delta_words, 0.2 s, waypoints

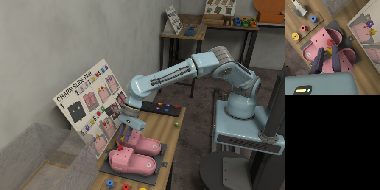R -81 557 648, -35 85 -40, -74 1 67, 21. Base. Camera 673, 0 50 86, 100 0 0

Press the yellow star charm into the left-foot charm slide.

R left 10 down 2 near 29 tipaway 0 close 21 B500500500
